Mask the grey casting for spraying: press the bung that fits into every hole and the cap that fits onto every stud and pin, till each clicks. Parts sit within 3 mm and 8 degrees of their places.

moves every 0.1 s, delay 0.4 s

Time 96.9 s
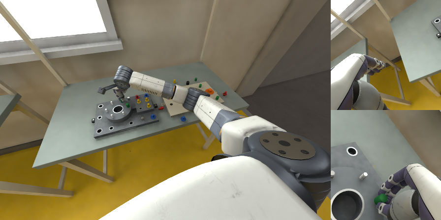C549 R438616369499600501432499573005t515535624i523559626m506550624r490543556l478542551e536587338 L376552255500600500547500412096t515512623i521394624m504394625r487393622l472396602e374557171 E472550

R500506499t502510497i498492497
R500503499t500499500i499500500m500500499
R500501499t500498500i499502500m500502500
R499500499t500496500i500503500m500504500
R500496499t501489500i500509499m500518501r500499502l500499501
R500490499t501487501i500513500m500522501r500496503l500500503
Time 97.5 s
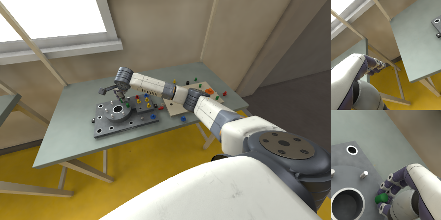C549 R439617369499600501432499573004t514536623i524559625m506549624r490543556l478542551e536587338 L376552255500600500547500412096t515512623i521394624m504394625r487393622l472396602e374557171 E472550

R505482500t501493501i500508500m500520501r500499505l500499503
R512476502i500502500m500507500r500499503l501497504
R525477504m500499500r500501505l501498504
R539483505l501499503e536494506
R550492506e547496504
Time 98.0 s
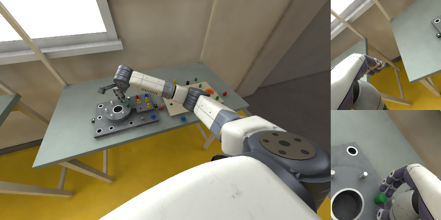C549 R439614369500600500432500573032t514523624i524571625m506569625r490541558l478541553e536586338 L376552255500600500547500412096t515512623i521394624m504394625r487393622l472396602e374556171 E472550

R554497507r500500502l500500502
R553500507
R553502507r500499501
R552502507r500499501
R554503507
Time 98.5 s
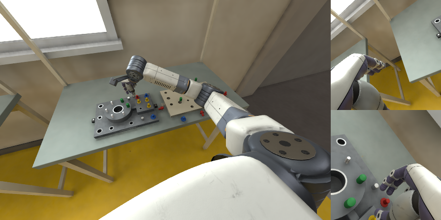C549 R456606371500600501432499573033t515523624i524571625m506571625r490541564l479539558e549583341 L376553255500600500547500412096t515512623i521394624m504394625r487393622l472396602e374557171 E472550

R554503507
R553504507
R552504507
R553505507
R553506507
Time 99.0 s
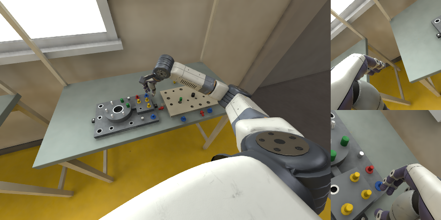C549 R484607374500600500432500573033t515523624i524571625m506571625r490540566l479539559e575583336 L376553255500600500547500412096t515512623i521394624m504394625r487393622l472396602e374557171 E472550

R553508507
R548510507
R541511506
R530511504
R520510503
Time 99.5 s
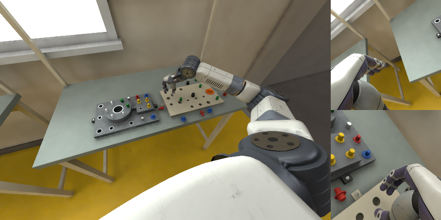C549 R511609378500600500432500573033t515523624i524571625m506571625r490540566l479539559e599576326 L376553255500600500547500412096t515512623i521394624m504394625r487393622l472396602e374557171 E472550

R511508501
hold
hold
hold
hold
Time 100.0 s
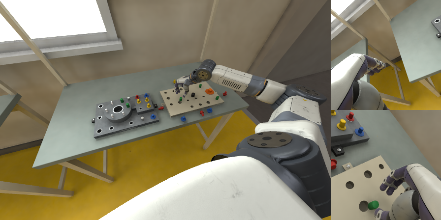C549 R527615380500600500432500573033t515523624i524571625m506571625r490540566l479539559e612568317 L376553255500600500547500412096t515512623i521394624m504394625r487393622l472396602e374557171 E472550

hold
R499509501t500505500i500496500m500496501
R499518501
R500522500t500505500i500495500m500495500e498503501
R500517500t500505500i500495500m500494500
R500511500t500504500i500495500m500495500
R500507500t500504500i500495500m500495500
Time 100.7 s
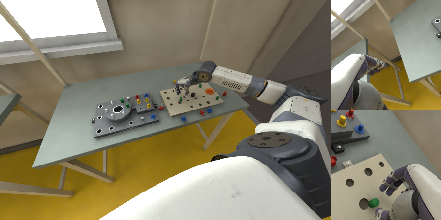C549 R528617380500600500432500573029t515526624i524569625m506569625r490540566l479539559e613567316 L376553255500600500547500412096t515512623i521394624m504394625r487393622l472396602e374557171 E472550

Rt500504500i500495500m500494500
Rt500505500i500495500m500495500
Rt500505500i500495500m500494500
Rt500502499i499499500m500498499
Rt501508498i499497499m500496498r500500499l500500499
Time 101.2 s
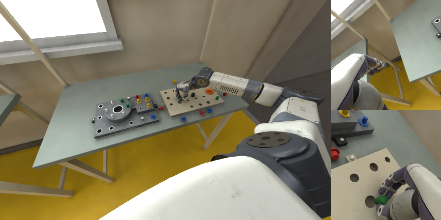C549 R527624380500600500432500573014t515532625i524561625m506561626r490540566l479539559e612569316 L376553255500600500547500412096t515512623i521394624m504394625r487393622l472396602e374557171 E472550

Rt502514495i498495497m500494496r500500497l501500497
Rt502517494i498493497m500492496
Rr500500497l501501497
Rt501515495i499492498r500500497
R499497500r500500497l500500498
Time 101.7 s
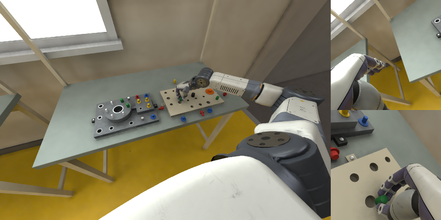C549 R527624380500600500432500573009t515534625i524558626m506557626r490540565l478539559e612569316 L376553255500600500547500412096t515512623i521394624m504394625r487393622l472396602e374557171 E472550

R499491499r500500497l500500498
R493483497
R485476493r500501497l500501498
R471474488
R459476483
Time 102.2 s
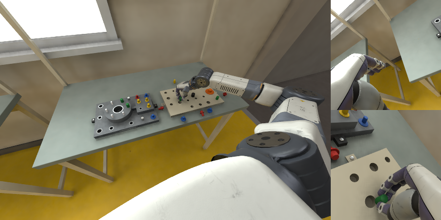C549 R527623380500600500432500573008t515535624i524558626m507557625r490540560l479539555e612569316 L376553255500600500547500412096t515512623i521394624m504394625r487393622l472396602e374557171 E472550

R450481479r499501499l500501499
R447485477
R446489476
R446490476r500501499l500501499
R445492476e449514523
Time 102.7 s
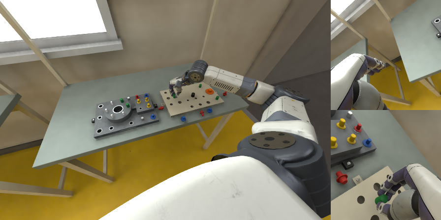C549 R514612374500600500432500573008t515535624i524558626m507557625r490541557l479540552e607572321 L376552255500600500547500412096t515512623i521394624m504394625r487393622l472396602e374557171 E472550

R446493477
R445494476
R445494476
R446494476
R445494476
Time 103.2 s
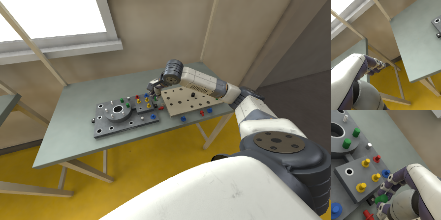C549 R487606362500600500432500573008t515535624i524558626m507557625r490542556l478542551e585582333 L376552255500600500547500412096t515512623i521394624m504394625r487393622l472396602e374556171 E472550

R449495478
R456497480
R468501485
R478503490e479499499
R489505495
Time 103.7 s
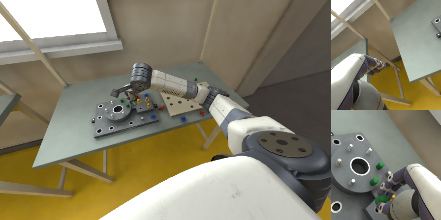C549 R458603350500600500432500573008t515535624i524558626m507557625r490542556l478542551e556586339 L376552255500600500547500412096t515512623i521394624m504394625r487393622l472396602e374556171 E472550

R496503498
hold
hold
R500507500t501517494i498491497m499491496r500501500
R500513501t501519493i498490496m499490495
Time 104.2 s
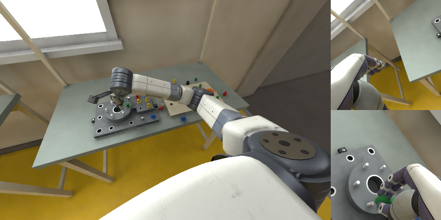C549 R446604345500600500432500573008t515535624i524558626m507557625r490542556l478542551e540586339 L376552255500600500547500412096t515512623i521394624m504394625r487393622l472396602e374556171 E472550

R501514501t501520492
R501510501t502520492
R500508500
R500508499
R500511499
R501515499
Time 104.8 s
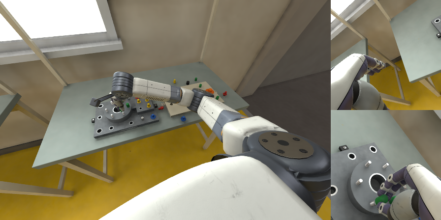C549 R446608345500600500432500573007t514536624i524558625m506557625r490543556l478542551e541588338 L376552255500600500547500412096t515512623i521394624m504394625r487393622l472396602e374556171 E472550

R501518500
R501517500
R500512500
hold
R500510500
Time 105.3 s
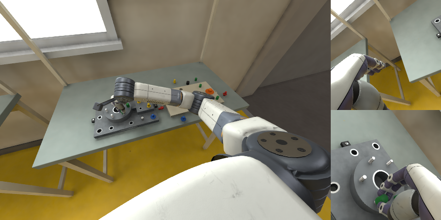C549 R446613344500600500432500573007t514536624i525558625m506557625r490543556l478542551e542591337 L376552255500600500547500412096t515512623i521394624m504394625r487393622l472396602e374556171 E472550

hold
hold
R500505500t502510497i499496498m500495498
R500502500t500499500i500499500m500499500
R500501500t500498500i500502500m500502500
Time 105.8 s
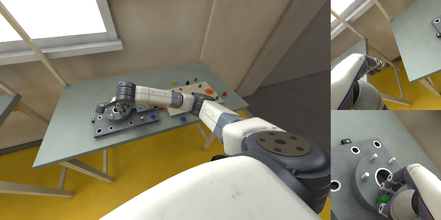C549 R446616345499600501432499573007t514535624i525557625m506557625r490543556l478542551e542592336 L376552255500600500547500412096t515512623i521394624m504394625r487393622l472396602e374557171 E472550

R500499500t500496500i500504500m500504500
R501493500t500491500i501510500m500511500r500499502l500499501
R501486500i500511500m500512500r500500504l501497503
R504477500t501495500i499506500m500507500r500499504l501498506
R509470499r500497504l500500504e503484508
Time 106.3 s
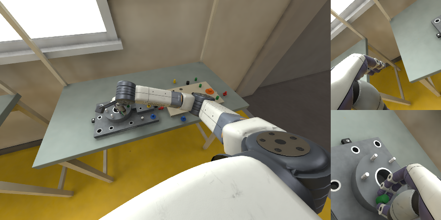C549 R446616344500600500432500573010t514533624i525558625m506557625r490543556l478542551e542592336 L376552255500600500547500412096t515512623i521394624m504394625r487393622l472396602e374556171 E472550

R523468500500499500500r500498504l500500503
R536470500500498500500r500499505
R547480500500497500500l500500502
R552489500500497500500l500500502
R555497500499496499500m500500501
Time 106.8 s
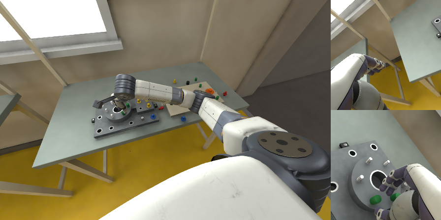C549 R448608344500600500432500573029t515525624i524569625m506569625r490541561l478540556e543588338 L376552255500600500547500412096t515512623i521394624m504394625r487393622l472396602e374556171 E472550

R554501499499496499500
R554504500499496499500
R554505500500497500500l501499501
R554507500500497500500
R553510499500496500500
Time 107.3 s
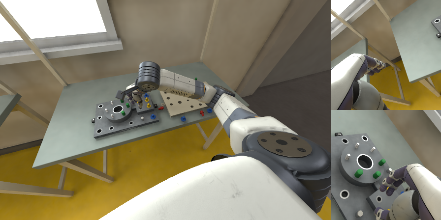C549 R471599344499600500428499570030t515525624i524569625m506569625r490540566l478540559e564585339 L376553255500600500547500412096t515512623i521394624m504394625r487393622l472396602e374557171 E472550

R553513500499496500500
R552516500499497500500
R550520499500497500500
R547524499500497500500
R540524500
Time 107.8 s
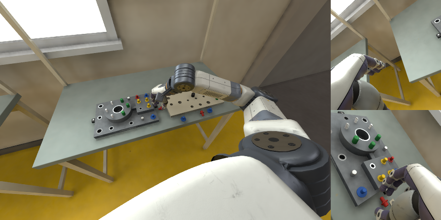C549 R498602344500600501424499565030t515525624i524569625m506569626r490540566l479539560e597578327 L376553255500600500547500412096t515512623i521394624m504394625r487393622l472396602e374557171 E472550

R532522501500499500500
R521519500500499500500
R512514500
R504508500
hold
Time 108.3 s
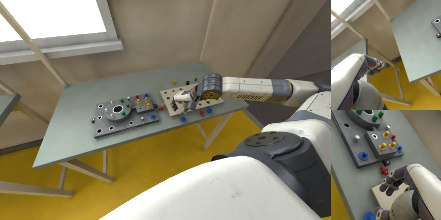C549 R522612344500600500421500561029t515525624i524569625m506569626r490540566l479539560e621553307 L376552255500600500547500412096t515512623i521394624m504394625r487393622l472396602e374557171 E472550

hold
R500500500
hold
R500505500t500504501i499497501m500494500
R500514501
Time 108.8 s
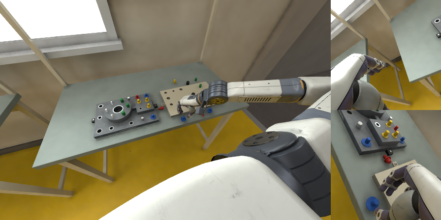C549 R528618343500600500420500560029t515525624i524569625m506569626r490540566l479539560e623546304 L376553255500600500547500412096t515512623i521394624m504394625r487393622l472396602e374557171 E472550

R500519501t500505500i500496500m500494499
R500519500t500506500i500494500m500494500
R500514500t500506500i500494500m500495500
R500509500t500505500i500494500m500495500
R500505500m500499500
Rt500505498i500497499m500497499l500500499
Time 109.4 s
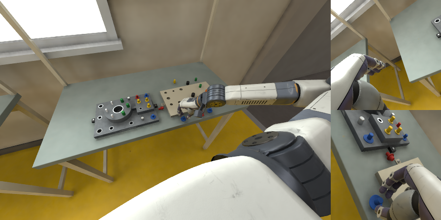C549 R528624344500600500420500560020t515529625i524565626m506563625r490540566l479539560e623548305 L376553255500600500547500412096t515512623i521394624m504394625r487393622l472396602e374557171 E472550

Rt501511496i499495498m500495497r500500497l500500498
Rt501515495i499493498m500492497l501500497
Rt501513496i499493498r500500497
Rm499494498r500500497l501501497
Rr500500497
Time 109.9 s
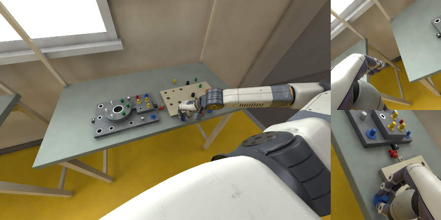C549 R528627344500600500420500560007t515536624i524558625m506557625r490540566l479539559e623551306 L376553255500600500547500412096t515512623i521394624m504394625r487393622l472396602e374557171 E472550

Rr500500497l500500498
Rr500500497l500500498
R500499500
R499494500t501511496m500497498r500501498l500501498
R496488499
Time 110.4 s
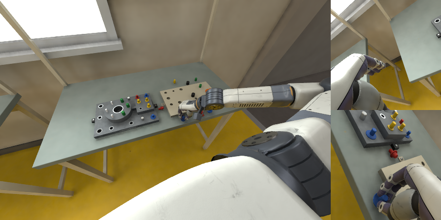C549 R529627344500600500420500560004t515537624i524557625m506555625r490540561l479540555e623551306 L376553255500600500547500412096t515512623i521394624m504394625r487393622l472396602e374557171 E472550

R486481497t501510497
R475477496r499501499l500501499
R460480493t501511496i498493497e481546522
R449486492e466562532
R443491490t501510496r500501499e451566537
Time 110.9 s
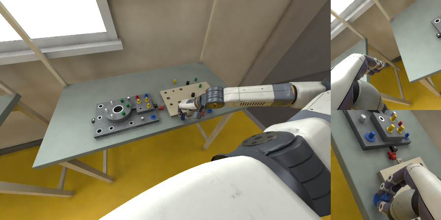C549 R528624343500600500420500560003t515538624i524558625m506555624r491541558l479540552e623550305 L376553255500600500547500412096t515512623i521394624m504394625r487393622l472396602e374557171 E472550

R442494490e441559536
R440495489t501512496i498492497m500496498r500502499e434549534
R441496489e431540528
R441497489e429532523
R441499489
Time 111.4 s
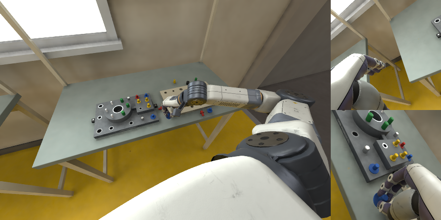C550 R504616339500600500420500560004t515538624i524558625m506555624r490542556l478541551e610573317 L376552255500600500547500412096t515512623i521394624m504394625r487393622l472396602e374556171 E472550

R441499489
R442499489
R442499489
R441499489
R441499490
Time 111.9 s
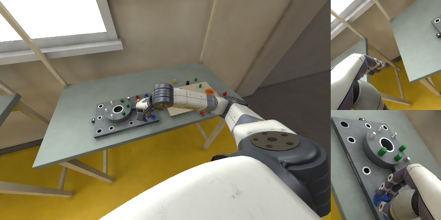C549 R474614334500600500420500560004t515538624i524558625m506555624r490543556l478541551e576593331 L376553255500600500547500412096t515512623i521394624m504394625r487393622l472396602e374556171 E472550

R441499490e442496496
R442501489e445493494
R444502489
R450503491
R458504493
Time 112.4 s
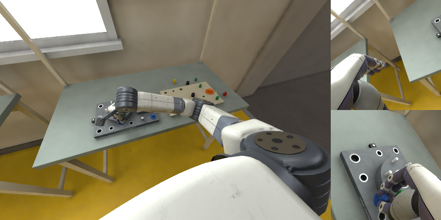C549 R444614329500600500420500560003t515538624i524558625m506555624r490543556l478541551e542597333 L376553255500600500547500412096t515512623i521394624m504394625r487393622l472396602e374556171 E472550

R471506496
R483508497
R493506499
hold
hold
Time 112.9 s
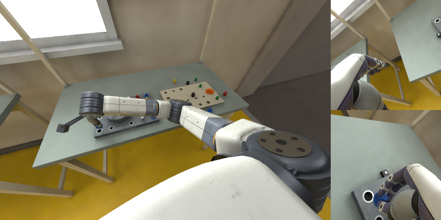C549 R419615324500600500420500560003t515538624i524558625m506555624r490543556l478541551e517593328 L376552255500600500547500412096t515512623i521394624m504394625r487393622l472396602e374556171 E472550

hold
hold
R500505500
R501510499
R501512499
R500509500
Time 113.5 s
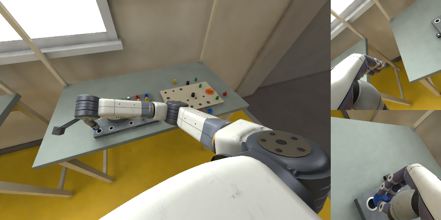C549 R416617324500600500420500560003t515538624i524558625m506555624r490543556l478541551e514594326 L376552255500600500547500412096t515512623i521394624m504394625r487393622l472396602e374556171 E472550

R500507500
R500507500
R501509500
R501511500
R501513501
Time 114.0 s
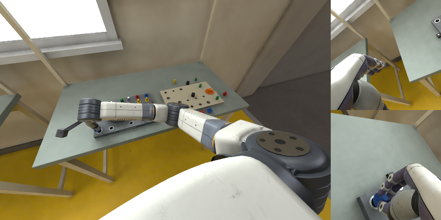C549 R416621324500600500420500560003t515538624i524558625m506555624r490543556l478541551e515596325 L376552255500600500547500412096t515512623i521394624m504394625r487393622l472396602e374556171 E472550

R500514501
R500513501
Ri499494498m500495498
hold
hold
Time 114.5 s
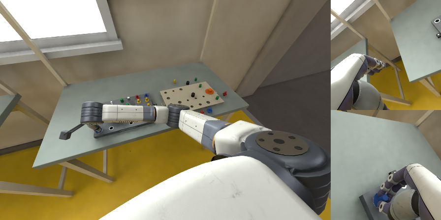C549 R416624324499600500420499560003t515538624i524557625m506555624r490543556l478541551e515597325 L376552255500600500547500412096t515512623i521394624m504394625r487393622l472396602e374557171 E472550

R500506500t501506498i499497499m500498499
R500502500t499500500i499500500m500501500
R500501500t500498500i500502500m500502500
R500499501t500496500i500504500m500504500
R501493501t500490500i500512500m500512500r500499502l500499502
R502487501t500484500i501519500m500520500r500496504l501497503e499491505
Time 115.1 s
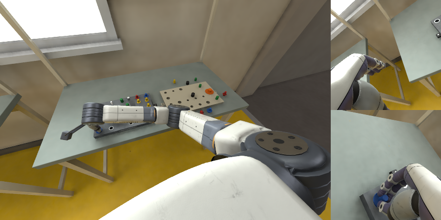C549 R416625324499600500420499560003t515538624i524557625m506555624r490543556l478541551e515598325 L376552255500600500547500412096t515512623i521394624m504394625r487393622l472396602e374557171 E472550

R506478503i500512500m500514500r500499504l500498505
R514471507i500504500m501506500r500499503
R526469513m501500501l500500502
R537472519r500501504l501500502
R546480523r500501504
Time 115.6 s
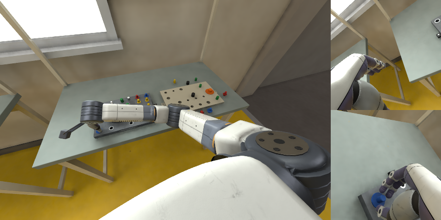C549 R417622324500600500420500560027t515527624i524570625m506568624r490541558l478540553e516596325 L376552255500600500547500412096t515512623i521394624m504394625r487393622l472396602e374556171 E472550

R549487525l501500502
R550492525l500500502
R549495524r500499501e549496510
R550496525
R550497526r500499501
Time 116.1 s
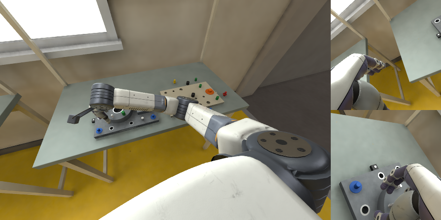C549 R431609331499600500420499561040t515519624i524574625m507574625r490541564l479539558e527593332 L376553255500600500547500412096t515512623i521394624m504394625r487393622l472396602e374557171 E472550

R550498525
R549498525
R550499525
R550500525
R550500525
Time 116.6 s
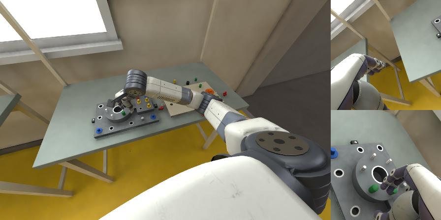C549 R457606344499600500420499561040t515519624i524574625m507574625r490541566l478539560e553591336 L376553255500600500547500412096t515512623i521394624m504394625r487393622l472396602e374557171 E472550

R550500525
R549500525
R550500526
R551501526
R550502525
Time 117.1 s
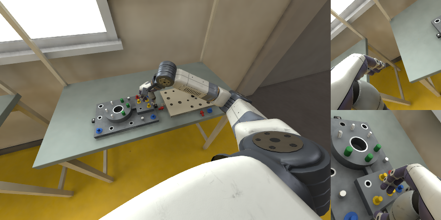C549 R483606357500600500420499560040t515519624i524574625m507574625r490540566l478539560e579587333 L376553255500600500547500412096t515512623i521394624m504394625r487393622l472396602e374557171 E472550

R550502525
R550502525
R550503526
R550505526
R549508525
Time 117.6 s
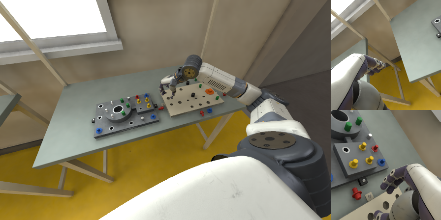C549 R508606369500600500420500560040t515519624i524574625m507574625r490540566l478539560e602578323 L376553255500600500547500412096t515512623i521394624m504394625r487393622l472396602e374557171 E472550

R548511524
R541514520
R534515517
R522513511
R514510507
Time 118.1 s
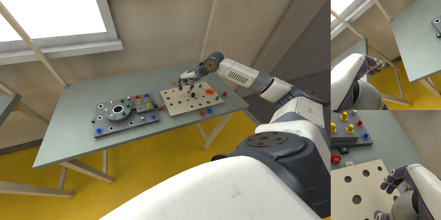C549 R534608382499600500420500560040t515519624i524574625m507574625r490540566l478539560e615566314 L376553255500600500547500412096t515512623i521394624m504394625r487393622l472396602e374557171 E472550

R506506503
hold
hold
hold
hold
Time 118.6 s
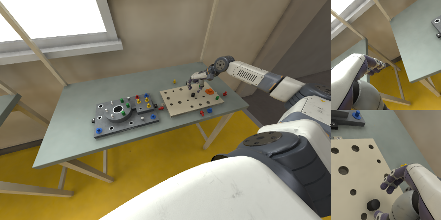C549 R549614390499600500420500560040t515519624i524574625m507574625r490540566l478539560e618562311 L376553255500600500547500412096t515512623i521394624m504394625r487393622l472396602e374557171 E472550

R499510500t500504501i500496501m500495500
R499518500e498504502
R499522500t500504500i500495500m500495500e497505503
R500517501t500505500i500493500m500495500
R500512500t500505500i500494500m500495500
R500507500t500505500i500494500m500495500
